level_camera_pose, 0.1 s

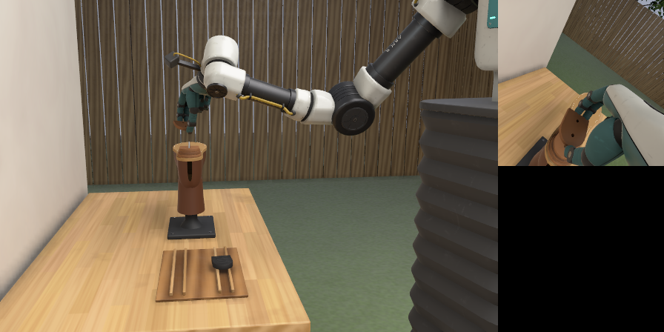R -154 137 1230, -23 96 18, -34 -25 91, 47, tips 15 15 124, 24 77 126, 6 77 125, -10 42 56, -22 42 51. Base. Camera 420, 0 20 98, 100 0 0
R462534558477596518466475591047t500500500i500500500m500500500r500500500l500500500 B500500500

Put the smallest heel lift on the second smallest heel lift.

R463537561494600507484492598032t501514498i499492499m500493499
